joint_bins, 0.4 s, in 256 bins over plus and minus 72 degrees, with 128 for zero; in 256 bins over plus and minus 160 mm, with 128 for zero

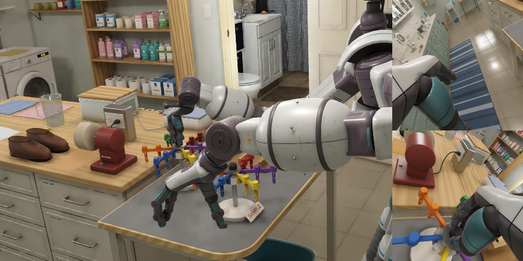R joints 50 15 -26 91 -4 -106 63, 789 -199 199, 1 3 -100, 69 -73 -2, 21, tips 23 35 154, 33 76 154, 9 77 155. L joints 84 113 -80 123 84 -46 15, 423 602 335, 0 0 -100, -100 0 0, 119, tips 21 14 152, 30 -130 154, 6 -130 154. Torso joints 554. Base. Camera 2 1582 952, 35 -87 -35, -94 -33 -9

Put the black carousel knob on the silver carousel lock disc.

131 125 127 122 123 120 141 11 128 128 128 128 128 128 128 129 129 128 128 128 128 128 128 128 255 128 128 128 128 128 128 128 128 128 128 128 128 128
